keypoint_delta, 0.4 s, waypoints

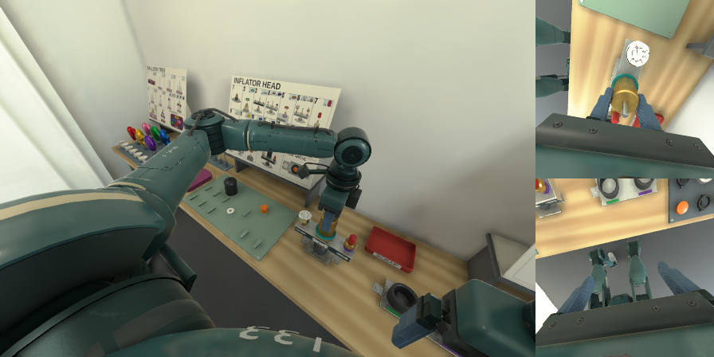R 209 281 22, 0 100 0, 79 0 -61, 110. L 160 364 306, 1 100 -1, 56 0 83, 41. Base. Camera 496, 0 60 80, 100 0 0

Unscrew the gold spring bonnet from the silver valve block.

R500500500 L500500500491500491509500509 B500500500
